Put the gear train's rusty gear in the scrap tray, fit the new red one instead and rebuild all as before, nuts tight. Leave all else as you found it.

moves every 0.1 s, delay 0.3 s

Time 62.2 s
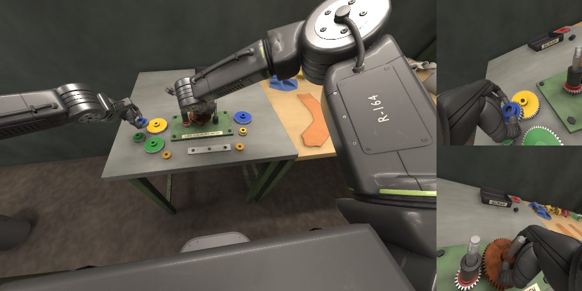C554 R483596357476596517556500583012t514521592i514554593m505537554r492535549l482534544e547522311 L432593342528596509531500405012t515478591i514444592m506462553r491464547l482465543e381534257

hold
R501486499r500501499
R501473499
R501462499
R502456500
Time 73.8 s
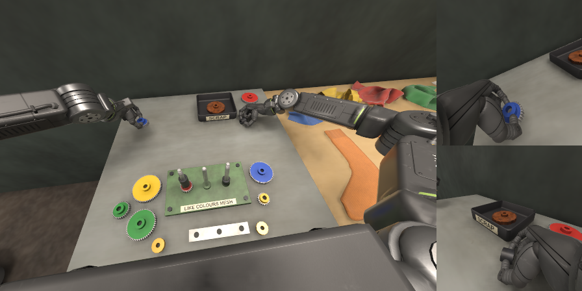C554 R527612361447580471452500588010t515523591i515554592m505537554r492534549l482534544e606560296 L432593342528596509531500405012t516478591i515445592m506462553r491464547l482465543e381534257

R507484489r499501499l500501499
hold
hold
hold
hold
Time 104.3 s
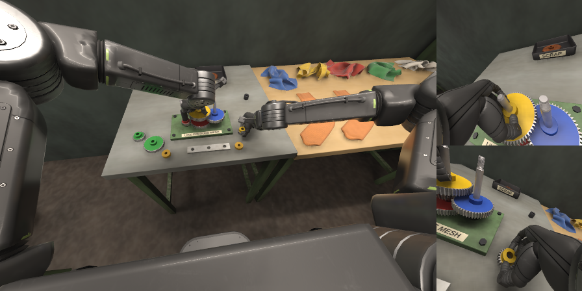C554 R525611348471596501504500600014t514519591i514556592m505536562r492534556l482533550e602541298 L482594358519596523576501435013t516479591i514443593m506462553r491464547l482465543e435520295

Rt501516494i502485493m500500497r500500498l500500498 L486450490500504500500m500501506r500502503l500501503e479474481
R499494498r500500498 L471453483500508500500t498503499m500501506r500502504l500502505e463473474
R498485499m500500497r500500498l501500498 L457469475500513500500m500500505r500502504e446481468
R494471501 L447491469499516500500m500500504r500500505l500500503e435493465
R487458504m500500498r500500498l500501498 L442510466499517500500l501500501e432506463
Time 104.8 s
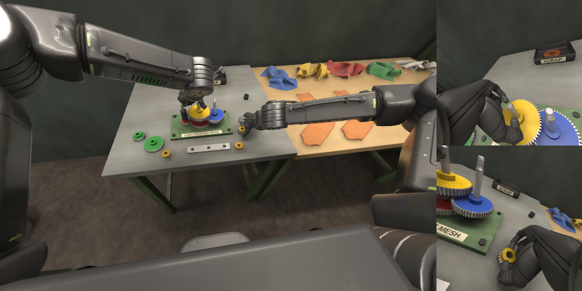C555 R525611348471596501503500600012t514521591i514555592m505537557r492534552l482533547e602541298 L480582356519596522575501434022t515485591i513437592m506464557r492466549l482466545e428512289

R478450508e485471505 L442521465499517500500l501500501e430521462
R470449512t502515493m500501498r499500498l500500498e475470510 L443526465499517500500r500500501e429535460
R464449515e468470514 L446531466499518500500r500500501l500500501e430550457
R460451517r500501498l500501499e465472514 L449537468500518500500l500500501e436559454
R459451517e462474513 L459542474500518500500e451555459
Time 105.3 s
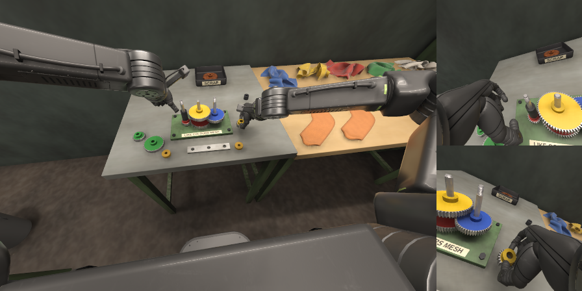C554 R520597350471596501504500600012t514521591i514555592m505537555r492534550l482534544e599532299 L458581343524596517557501418022t513485590i513436592m506464562r492466555l482467549e399515273

R459451517e462477512 L472545482500516500500e469548470
R464461515e465483510 L485538489500512500500e483535483
R472479512t501515493r499501499e471491510 L494523495e492521492
R481494508e480498508 L498509498
Re489501505
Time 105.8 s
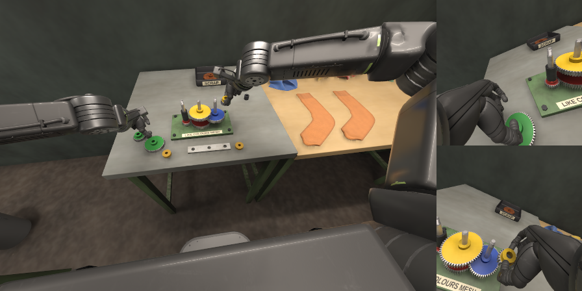C554 R504576358472596501504500600012t515522591i514555592m505538553r492535548l482535543e584521305 L441598332527596510534500406022t513485590i513436592m506464562r492466555l482467550e381537257

hold
R500499499
hold
hold
hold
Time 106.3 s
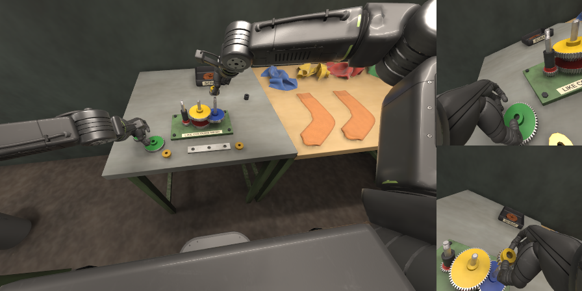C554 R497573361471596501503500600012t515522591i514555592m505538553r491535547l482535543e578520307 L439602332528596509531500405022t513485590i513436592m506464562r492466555l482467550e380539256

hold
R502500499 L502499499
L503499500
hold
hold
R501499499
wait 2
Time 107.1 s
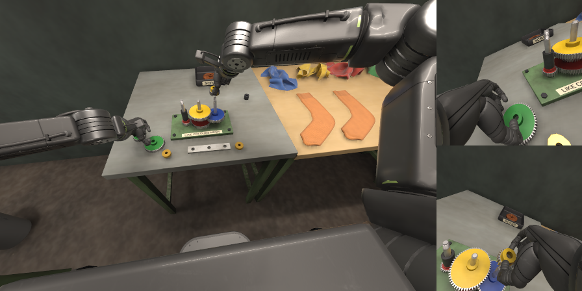C554 R497573361471596501503500600012t515522591i514555592m505538553r491535547l482535543e579520307 L440602332528596509531500405022t513485590i513436592m506464562r492466555l482467550e380539257

R501505498 L500511498
R501511497 L500523498
R501514497t500514493i503485492r500501500 L500528498
R501514498t500514494 L501525499t500498500i500503500
R501518499t500513494 L500517499t501496500i501505500
R501524499i501486492e498510505 Li501505500
R501531499e497512506 L500503499i501505500
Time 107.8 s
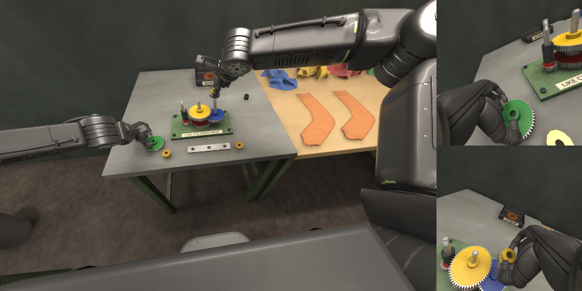C554 R497577360471596501503500600012t514522591i515555592m505538553r491536547l482535543e579522307 L440609332528596509531500405022t513485590i513436592m506464562r492466555l482467550e380543258

R500534499 Lt500498500i500505500
R501531499 Lt500497500i500505500
R501525499t501510496i502488495 Lt500497501i500499501
R501515499500500501500t501504499i501496499 L501502499t500496501
Rt500499500i500501500 Lt500496501
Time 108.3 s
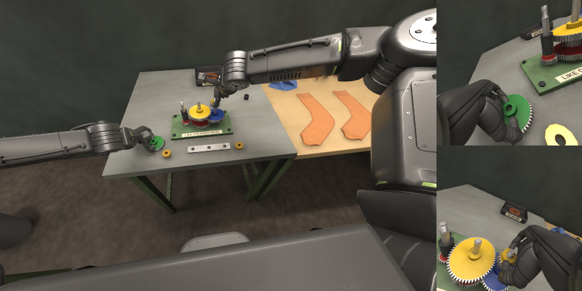C554 R497589361471596501504500600012t514522591i514555592m505538553r491536547l482535543e578528310 L440612332528596509531500405016t515482590i514443591m506464562r492466555l482467550e380544259

R500502499t500498500 Lt500496501
R500499500t499498500i499502500 Lt499499500i499500500
R502489502t499497500i499502500 Lt500493498i501508497m500500499r500500499l500500499
R506481506t499495500i499506499m500500501r500499501l500499501 Lt501485494i503516493m500500498r500500497l500500498
R516484518t499495500i499506499m500499505r500500503l500499503 Lt502479491i504520489m500500497l501500498
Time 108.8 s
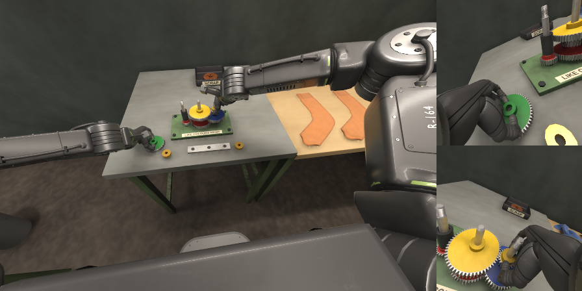C554 R497594360470596501503500600015t514520591i514557593m505538553r491536547l482535543e578530311 L440611332528596509531500405012t515478590i515442591m506464562r492466555l482467550e380544259

R527494530t500497499m500499506r500499504e511501496 Ll501500498
R536505540m500499506r500499502l501498503e511508498 Li503520489m500500497r500500498l501499498
R540511544m500500505r500498503l501498503e509512500 L501500499r500500498
R540514545r500499503 L501493499m500500497r500500498l500500498
R540514545r500499503 L501483499e500489498
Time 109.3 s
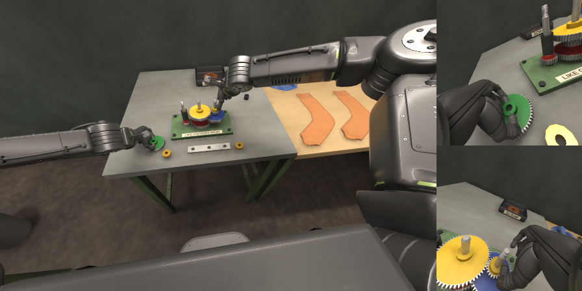C554 R505590369470596501503500600023t513515591i513564592m505536559r491535551l482534546e581530309 L440612332528596509531500405011t515478590i515444591m506464559r492466552l483467547e380544259

R540514545l500500501 L502467501t501481490i503518489m500500497r500500498l500500498e501482497
R540513544r500500502 L505452502t502480489i504519488r500500498
R540513544 L511442507t502479488i503520487r500500498l500499498
R539514543l500501501 L517440512t503479489m500499499r500499498
R536513539 L524443519m500499499e520468520
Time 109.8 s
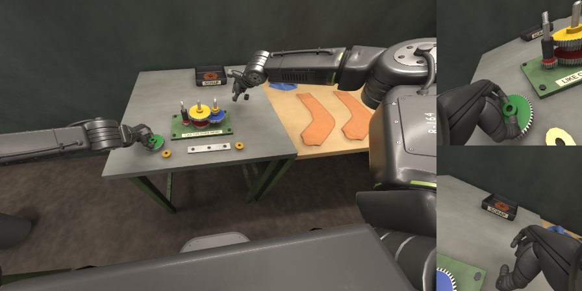C555 R520596387470596500503501600023t513515590i513564592m505536562r492533554l482532549e583537310 L440606332528596509531500405011t514477591i517444592m506464555r492466550l482466545e380540257

R530512533 L531448525
R519507520 L537455530
R510503509 L542461533
L544467534
L544472534e543483537
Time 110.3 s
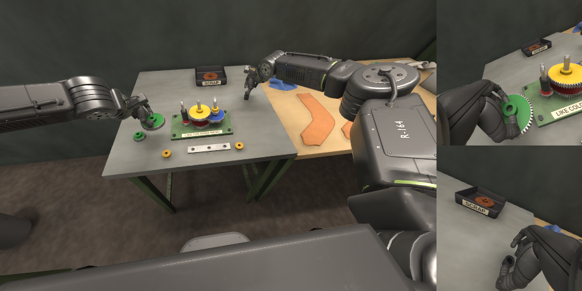C555 R534601404470595500503501600023t513515590i513564592m505537562r492534555l482533550e579547313 L449583339528596509531500405011t514477591i516444592m506463553r492465548l482466543e388527265

L536486528e537489530
L527498521
R499499498 L515505511
hold
hold
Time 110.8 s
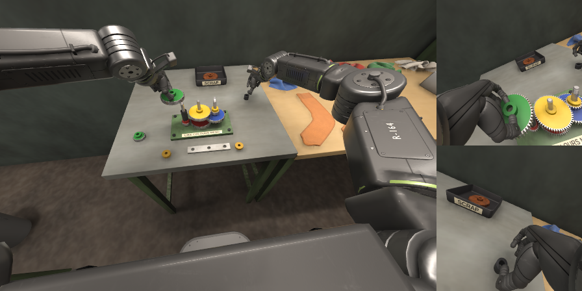C555 R536602405470595501503500600023t513515590i513564592m505537562r492534555l482533550e578547313 L466572353528596508531500405011t514477591i516444592m506463553r492465548l482466543e403521279

hold
hold
hold
hold
hold
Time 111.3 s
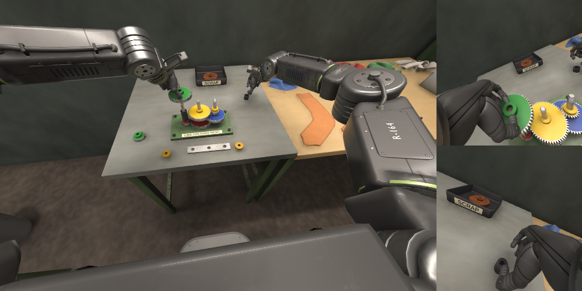C555 R535602405470595501503500600023t513515590i513564592m505537562r492534555l482533550e578547313 L468574356528596509531500405011t514477591i516444592m506463553r492465548l482466543e405521281

R499498498 L499498498
L498498498
hold
R499499498
hold
Lt504479488r499499499l500499499
hold
R500505497 L500501499t504480489i503518489
R500515496 L500508498t502482490i502517490r500499500
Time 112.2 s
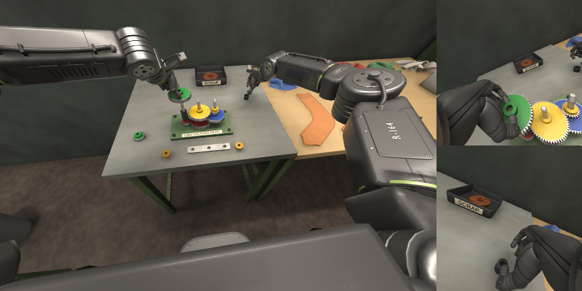C555 R535602405470595501503500600023t513515590i513564592m505537562r492534555l482533550e578547313 L468574356528596509531500405011t514477591i516444592m506463553r492465548l482466543e404521280

R500523496 L500513498t501483491i503516491
R499525497 L500514498
R499520498t501504500i501495500 L500516499t502484492
R500511498 L500522499i501515491
R500505498i501495500 L500525498
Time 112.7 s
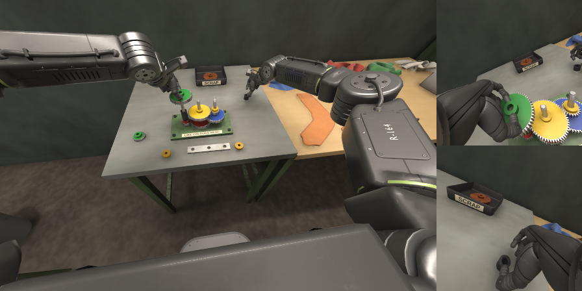C555 R535607405470595501503500600023t513515590i513564592m505537562r492534555l482533550e578551313 L468577356528596509531500405011t516477591i518444592m506463553r491464547l482465542e404523281

Rt500502500i500495500 L500525498t501485492i503515492
Rt500502500i500495500 L500520499t500492497i501508497
Rt500503500i500495500 L500513499t499500500i500500501e502504503
Rt501503500i501495500 Lt500501500i500499500
Rt500504500i500500499 Lt501502500i500498500
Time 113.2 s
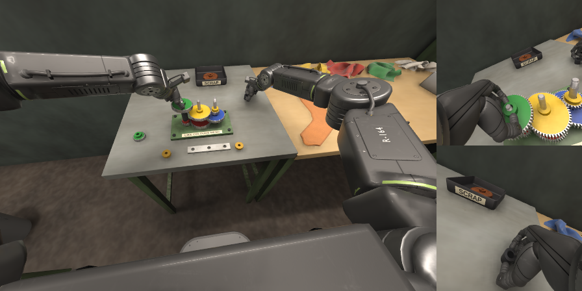C554 R535612405470595501503500600015t514519590i514557592m505536562r492534555l482533550e577553314 L468587356528596509531500405011t517477591i514444592m506463553r491464547l482465542e404528284

Rt500502499i501497498 L499494498t501502499i500498499
Rt500508497i501491495m500500498r500500498l500500498 L496484498t500503500i500497500
Rt501512495i503485493m500500497l501500498 L484483494t498506500i499494499m500501503r500502502l500501503
Rt501514494i503485492r500500497 L468494488m500500505r500503503l500501502
R499492497t501515494i503484492m500500497l501501498 L453508484m500500505r500501505l501502505e467509473
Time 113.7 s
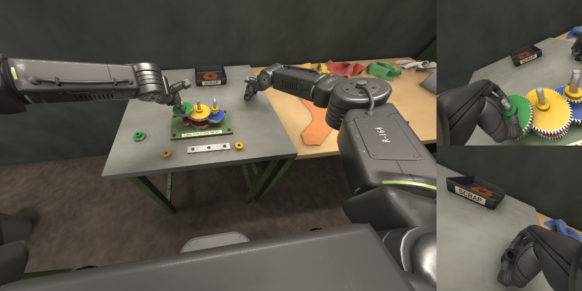C555 R535612405470595501503500600012t514522590i515555591m505536562r492534555l482533550e577553313 L468588356528596509531500405015t516480591i514441592m506463553r491464547l482465542e404527283

R498482496r500500498e500488500 L446518482t499501500i500499500m500500505r500500504l500501502e464513469
R491471489m500500497r500500498l500500498 L444522481m500500504r500500503l501502503e464516466
R480464476t502515493r500500498l500500498 L444523480m500500503l501501502e467518465
R470461463 L445523480r500500502l501501502e470518464
R464461455m500500498r500500498l500500498 L445523481m500500501r500500502
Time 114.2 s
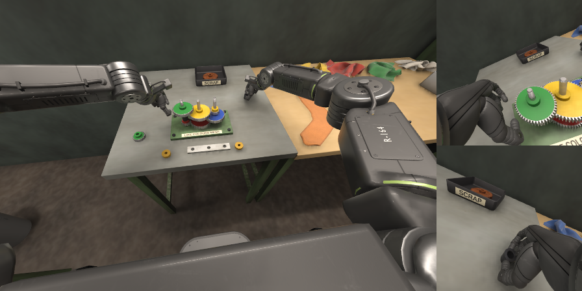C555 R535609404470595501503500600011t514522591i515554592m505537558r492534552l482534547e578549313 L452589350528596509531500405023t514485591i513436592m506463559r492466552l482467547e391530271

R461463452 L449522482l500500501
R459464451 L454520484r500500501
R459464451m500501498r500501498l500501499 L466514488r500500501
R459464451 L481507493l500499501
R459464451e491471494
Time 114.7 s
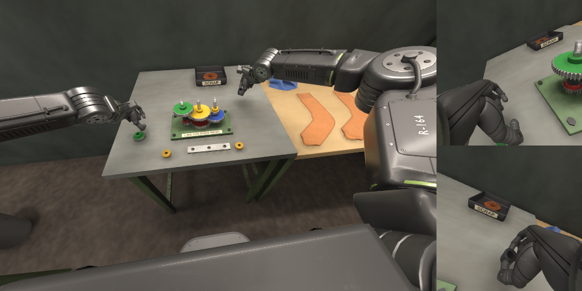C554 R522593389471596502504500600011t515522591i515554592m505537555r492534549l482534544e584534309 L429599343528595509531500405023t514485591i513436592m506463562r492466555l482468549e379538256

R459465451
R463470454
R468478461
R478487472t500515492r500501499
R488494484
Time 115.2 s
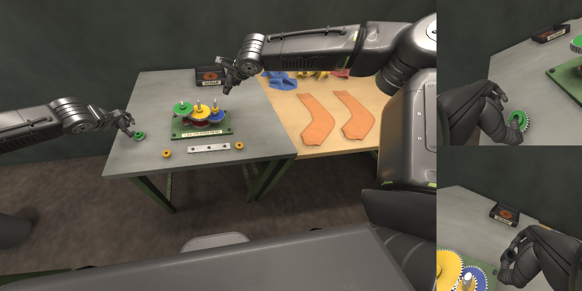C554 R503577367471596502504500600011t515522591i515554592m505538553r492534548l482534543e581522306 L422602341528596509531500405023t514485591i513436592m506463562r492466555l482467550e378540252

hold
hold
hold
hold
hold
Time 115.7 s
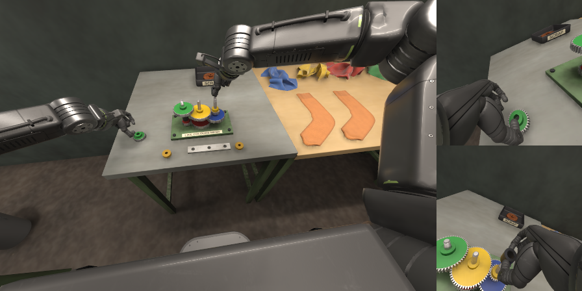C554 R497574360471596501504500600011t515523591i515554592m505538553r492535547l482535543e579519306 L422602341528596509531500405023t514485591i513436592m506463562r492466555l482467550e378540252

hold
R501500500
L502499499
hold
R501499499
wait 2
R501505500 L501511499
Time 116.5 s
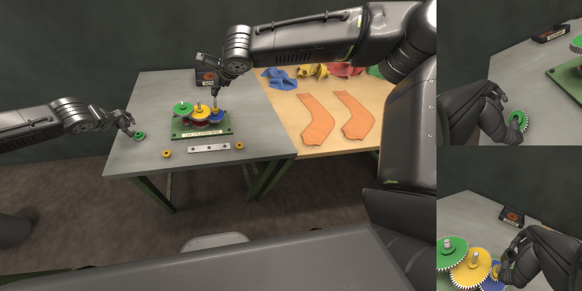C554 R497575360471596501503500600011t515523591i515554592m505538553r492535547l482535543e579519306 L423601341528596509531500405023t514485591i513436592m506463562r492466555l482467550e378540252

R501511500 L501522499
R501515500 L501527499
R501516500 L500524499t499497500i500503500
R501521499e496508505 L500516499t500495500i501505500
R501526499e496509505 L500509499i501505500
R501526499 Li501505500
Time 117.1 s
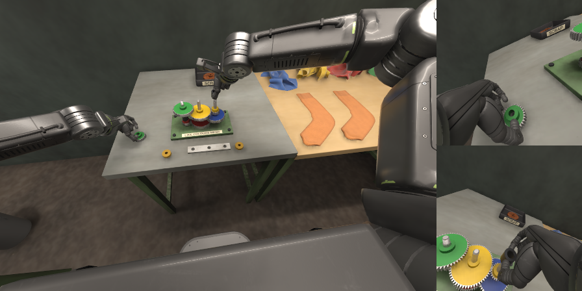C554 R497580360471596501503500600011t515523591i515554592m505538553r492535547l482535543e578521307 L423610341528596509531500405021t514484591i513437592m506463562r492466555l482467550e378543254

R501523499t500511495i502487494r500501500 Lt500498500i500505500
R501515499t500504498i501495498r500501500 Lt500498500i500505500
R501509499t500499500i500501500r500499500 Lt500497500i499500500
Rt500498500r500499500 Li500499500
R501498499t500497500i500502500 Lt500496499i501505498r500500499l500500499
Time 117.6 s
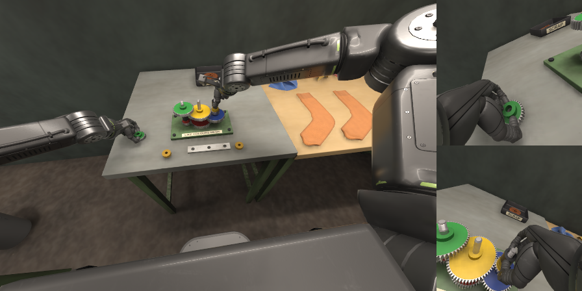C554 R497589361471596501503500600011t515522591i514554592m505538553r492536547l482535543e577525309 L422611341528596509531500405014t514480591i514444592m506463562r492466555l482467550e378544255

R500488499t500497500i500502500 Lt500491497i502512495m500500497r500500497l500500498
R500476498500500499500i500502500 Lt501486495i503516493
R499463490500499498500t499493499i499508499m500499503r500500501l500499502 L501500499l501500498
R497459480500498496500t498490500i498512499m500500505r500499505l500499503e500475489 L501498499t501485494i503515492m500500497r500500498l501499498
R495476467500496494500t498492500m500500505r500499504e497478491 L501490499r500500498
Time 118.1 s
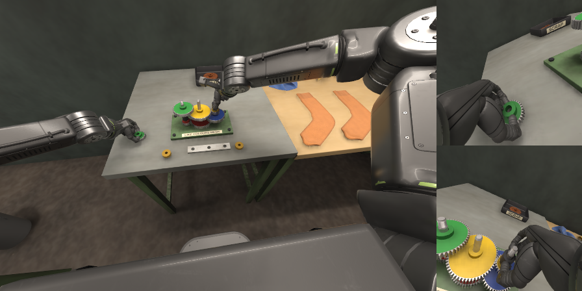C554 R497585360471596501503500600017t515518591i514557593m505538553r492535547l482534543e578524309 L422611341528596509531500405012t515479590i515445591m506463559r492466553l482467548e378544255

R493500457500495492500t499496500m500500505l501499504e493485496 L502479499500501500500t501487495i502514493m500500497r500500498l500500498
R493523453500494491500m500500504r499501503e489495502 L506463500t500492497i501510496m500500497r500500498l500500498
R493535453500494491500m500499504l500500503e485501506 L512451502500502500500t500494497i501508497r500500498
R494541455500494492500r500501503e481504508 L523446505500503500500t501492497i502509496m500500498r500500498l500500498
R494542456500495492500m500500501r500500502e478507510 L534447508t501491496i502511495m500499498r500499498
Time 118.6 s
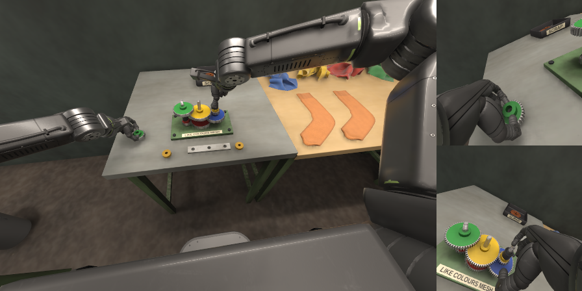C554 R495580347479598500498500600031t513510591i513569592m505537560r492534552l482533548e576517306 L423606341528596509531500405012t514478591i514445592m506463556r492466551l482466546e378542254

R495538461500495493500 L544454511500503500500t501489495i502513494l500499498
R496531467500496494500r500499501l501500501 L551461514500503501500t501488495i503514493
R498520478 L556468515t501486494i503515492r500499499
L559472515500502500500t501485493i503516491e533477538
L560474515500502500500e536478537
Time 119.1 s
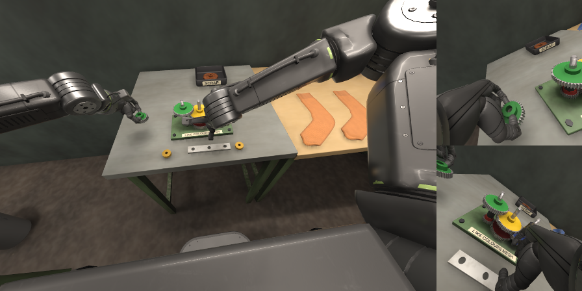C554 R493598329491600500490500600031t513510591i513569592m505537562r492534555l482533550e568520309 L439584346528596508527500404012t514478591i515445592m506462553r492465548l482465543e383532261

L560474515501503500500r499499499e539479535
L560475515501503500500e540482533
L560476515e543484532
L559481515500502499500e545488531
L557489514500502499500e544493528
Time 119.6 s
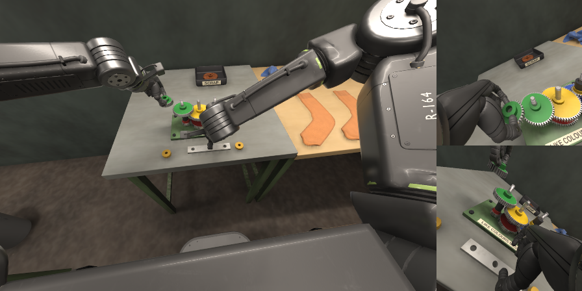C554 R493599327492600499490500599031t513510591i513569592m505537562r492534555l482533550e566520310 L462575352528596507524500403012t514478591i515445592m506462553r491464547l482465543e398523276

L543504510e534501523
L527517506501501500500e522507516
L512518502
hold
hold
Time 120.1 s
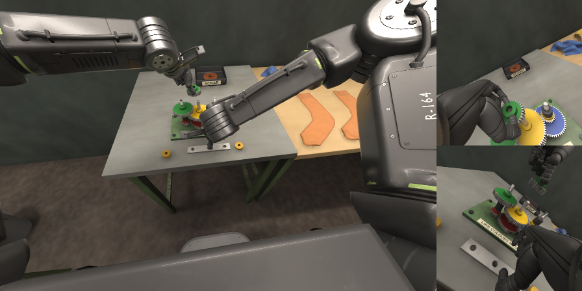C554 R492600327492600499490500599031t513510591i513569592m505537562r492534555l482533550e565521310 L482573358528596506521499402012t514478591i515445592m506462553r491464547l482465543e414520287

hold
hold
hold
Rt500500501i500500501m500500501
Rt501497506i500505507m499501510r500499504l500499501
Rt501490511i502513512m498512529r500500520l501497510 L500499499
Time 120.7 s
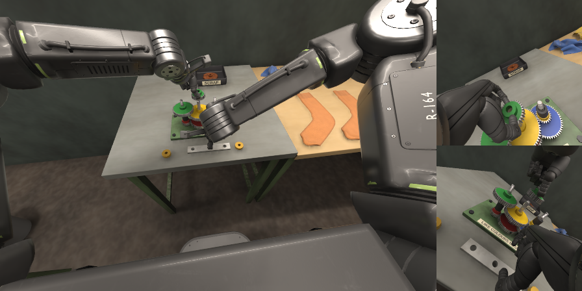C554 R493599327492600499490500599031t513510591i513569592m505537562r492534555l482533550e566520310 L483575358528596506521500402012t514478591i515445592m506462553r491464547l482465543e415521288

Rt501484512i504516511m498537540r498519541l499507531
Rt501484507i504512506m499549532r497546543l496535539
Ri503505502r498555526l493556524
Rt499495499i502503500m500522502r500535507l493547506
Rm500509499r501518498l498524495
Rr500507498l500508496
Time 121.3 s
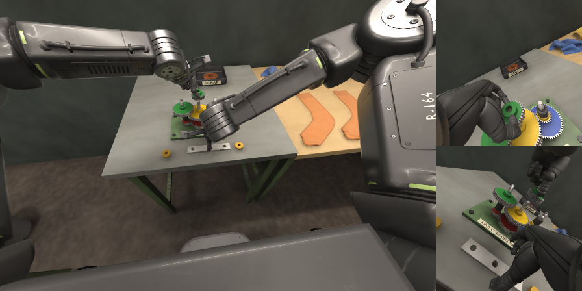C554 R493599327492600499490500599080t514491604i517588605m503581606r489571604l479562592e566520310 L483575358528596506521500402012t514478591i515445592m506462553r491464547l482465543e415521288

Rt499506501i500494501m500494500r500497499l501492503 L499502499t502486494i503514493
Rt499511501i500488501m500488500r500489500l501493503 L498508499
Rt499512501i500486501m500488500r500488500 L498513499t502488494i502513493
Rt500512500i500488500m500489500r500489500l500495502 L498514499t502488495
Rt500508500i500495500r500494500l500493502 L499515499t502489495
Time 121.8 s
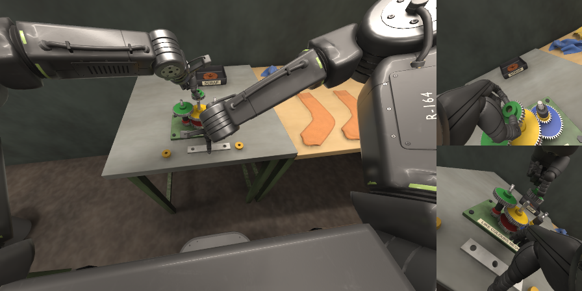C554 R493599327492600499490500599080t513493604i518585605m503586605r490585602l476582589e566520310 L483576358528596506521500402012t514478591i516445592m506462553r491464547l482465543e415522288

Rt500506500i500498500m500498500r500494500 L500518499
R500504499t500502500i500499500m500498500r500498500 L500522499i501512494
R500513500t500502500m500499500r500497500l500498500 L501521499
R500521500t500509500i500495500m500497500 L501517499t500494498i500506497e502507504
R500525500t500501500i500499500 L501510499t500499500i500501500
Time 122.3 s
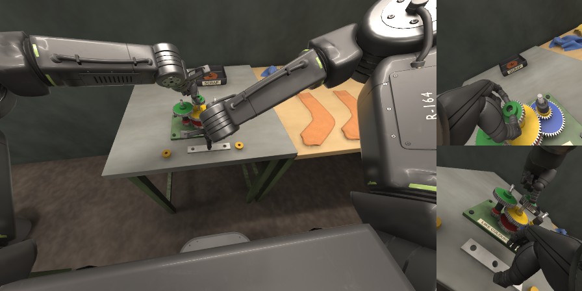C554 R493599327492600499490500599053t513507605i518572605m503573605r490571602l477572592e566521310 L483583358528596506521500402012t515478591i516445592m506462553r491464547l482465543e414526290

R500524499t500504500i500498500 Lt500501500i500499500
R500520499500500500500t500498500m500498500e493512505 L500501499t500502500i500498500
R500515499t500505500i500494500m500494500r500494500l500495500 L500493499t500503499i500498499
R500509499t500510500i500489500m500489500r500489500l500489500 L500481498500501500500t500503500i500497500
Rt500511500i500488500m500488500r500488500l500489500 L497468494500502501500t500505500i500495500m500500501r500500501l500500501
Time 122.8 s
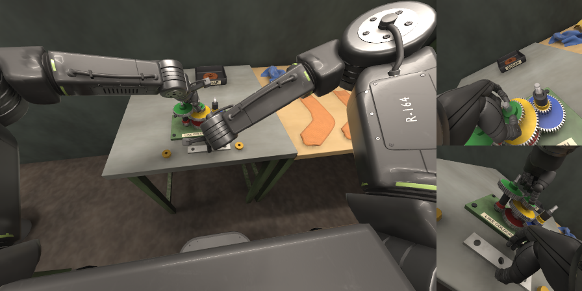C554 R492608327492600499490500599046t513512605i517569606m503570606r490569602l477571592e563527313 L483589358528596506521500402014t515479591i516443593m506462553r491464547l482465543e415528290

Rt500511500i500488500m500488500r500488500l500489500 L492458487500503502500t498509500i499490500m500501504r500501503l500500502e491478486
Rt500497500i500494500m500488500r500494500l500495500 L484463477499506505500t498506499i498492499m500500505l501502503
Rt500503499i500497499m500502500r500498499l500497500 L476480466499510507500i498495499m500500505r500501505l501502504
Rt501512497i500495498m500503500r500497499 L470501459498512509500m500500505l500501502
Rt501521494i500493497m500503500 L468518456499513510500r500500503l500500502
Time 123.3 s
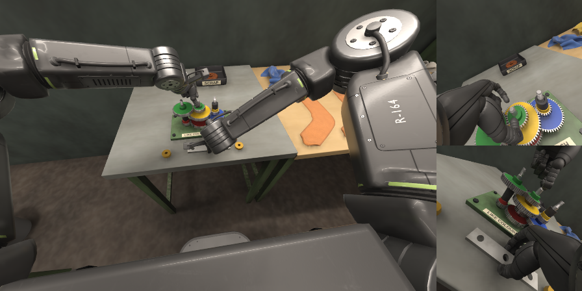C554 R492611328492600500489499599025t513520605i518557606m503558605r490557603l476557592e562528313 L481578356527596506519501402025t514487591i515435592m506463555r491465549l481465544e411521286

Rt502522494i500491497m500501500 L468528456499513510500m499501503
Ri500489497m500498500l500498500 L469534456499512510500r500500502l500500501e469510476
R500497500t501519494i499488497r500496499 L469535456499512510500l500500501
R500487500 L469535456499512510500l500500501
R499472504500499500500 L472532459500512509500r500500501l501500501
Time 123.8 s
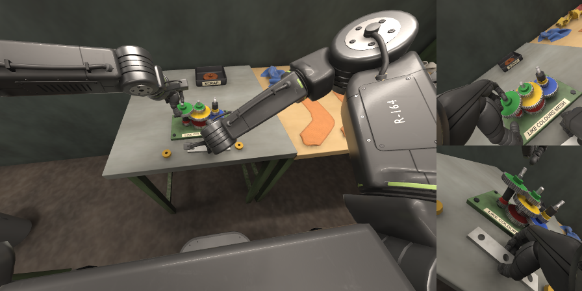C554 R492611328492600499489500599024t513521604i518557605m503558604r489557603l476556592e562528314 L468582339515599501502501400028t513488590i513432591m505463562r491465553l482467548e397523275

R497456509500498500500 L475528463500510508500l501500501
R495448519500497500500e510471486 L483520472500508506500
R492447530500497500500 L491512483r500501501l500500501
R489449539500497500500
R487452544500497500500
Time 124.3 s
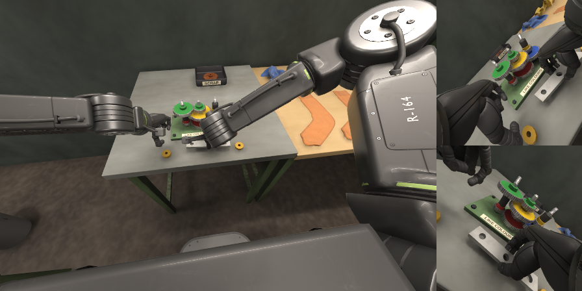C554 R492601329492600499488500599023t513522604i517558606m503558605r489556603l476554592e566521310 L456595322502600500485501401028t513488590i513432591m505464562r491466555l482467549e387529264

R487454546501497501500
R487455546501497501500t499518494i500486496m500497499r501495498e489494499 L500499499
R488463541501497501500e487497501
R491478534e486502503
R494492523501498500500i500487496r501497499
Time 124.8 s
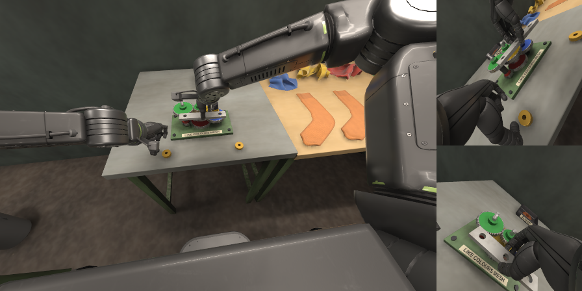C554 R486581347493600498484501599023t513522604i517558606m503558605r489556603l476554592e565515308 L454597319500600500482500402028t513488590i513432591m505464562r491466556l482467550e386530263

R497499512
hold
hold
hold
hold
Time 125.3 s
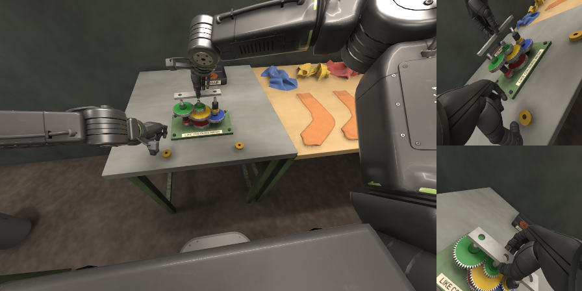C554 R483574358493600498481501598023t513522604i517557605m503558605r490557602l476554592e561516309 L454597319500600500482500402028t513488590i513432591m505464562r491466556l482467550e386530263

hold
Lt501502503i499497504m500500504
Lt503507510i500491511m500496519r500503509l501502505
Lt501514513i503483513m499477537r499490534l501500522
Lt500519510i504485509m498456538r497466546l498480539
Li504489502m498455524r498443535l493450533
